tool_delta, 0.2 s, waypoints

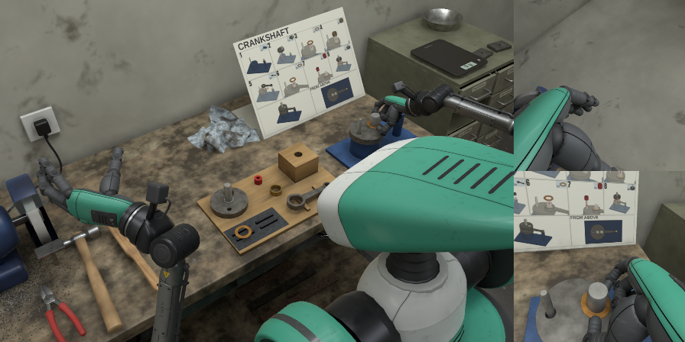R 308 850 1146, -51 86 -1, -7 -3 100, 21, tips 17 22 106, 17 72 108, 7 44 68, -10 41 60, -21 38 54. L -306 515 625, -36 -17 92, 92 11 38, 96, tips 15 12 123, 21 -106 124, 4 -106 125, -13 -107 122, -28 -104 102. Base. Camera 938, -2 66 75, 100 3 0

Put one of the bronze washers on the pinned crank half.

R500500500500500500499t500501500i500498500m500500500r500500500l500500500 L500500500 B500500500
